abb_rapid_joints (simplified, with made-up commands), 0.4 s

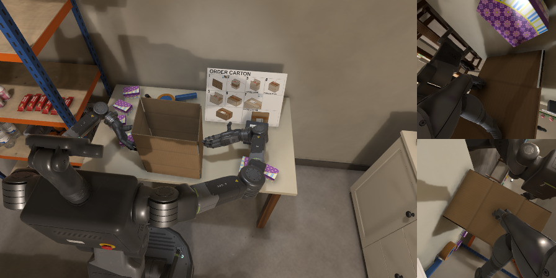R joints 54 56 -65 52 -28 87 -11, 510 -338 974, 66 70 -28, -74 66 -10, 96, tips 15 -36 106, 21 130 107, 4 130 108, -12 135 101, -31 125 83. L joints 47 23 -46 66 -69 93 -35, 453 21 965, 0 -100 -1, 74 -1 67, 96, tips 13 18 119, 21 -106 124, 4 -106 126, -12 -107 122, -28 -105 102. Torso joints 375. Base. Camera -278 -391 2047, 57 6 -82, 11 -99 0
T_ROB_R: MoveAbsJ [53.6,56.0,-64.5,52.1,-28.3,86.9,-11.2], v10, fine, tool0;
T_ROB_R: g_MoveTo 96.0;
T_ROB_R: Set_thumb [14.9,-36.1,106.4];
T_ROB_R: Set_index [21.0,130.1,106.7];
T_ROB_R: Set_middle [3.7,130.2,108.3];
T_ROB_R: Set_ring [-12.4,135.3,101.2];
T_ROB_R: Set_little [-30.7,125.0,83.3];
T_ROB_L: MoveAbsJ [46.6,23.4,-46.3,66.4,-68.6,92.9,-35.2], v10, fine, tool0;
T_ROB_L: g_MoveTo 96.0;
T_ROB_L: Set_thumb [13.2,17.8,119.0];
T_ROB_L: Set_index [21.5,-105.6,124.1];
T_ROB_L: Set_middle [3.7,-105.5,125.8];
T_ROB_L: Set_ring [-12.4,-106.9,121.7];
T_ROB_L: Set_little [-28.4,-104.7,102.0];
Set_torso [374.7];
Set_base [0.0,0.0,0.0];

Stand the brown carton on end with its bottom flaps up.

T_ROB_R: MoveAbsJ [57.5,59.5,-65.7,52.8,-27.6,88.2,4.3], v100, fine, tool0;
T_ROB_R: Set_thumb [14.9,-36.3,106.5];
T_ROB_R: Set_index [21.0,129.6,107.0];
T_ROB_R: Set_middle [3.5,130.5,108.5];
T_ROB_R: Set_ring [-13.2,131.5,104.4];
T_ROB_R: Set_little [-30.5,125.4,83.7];
T_ROB_L: MoveAbsJ [45.6,27.4,-44.7,71.2,-68.5,92.0,-37.3], v60, fine, tool0;
T_ROB_L: g_MoveTo 68.2;
T_ROB_L: Set_thumb [14.9,-3.7,124.5];
T_ROB_L: Set_index [21.4,-80.8,125.2];
T_ROB_L: Set_middle [4.2,-87.9,125.1];
T_ROB_L: Set_ring [-12.4,-87.8,121.8];
T_ROB_L: Set_little [-27.5,-94.3,107.1];
Set_base [0.1,-0.1,0.0];
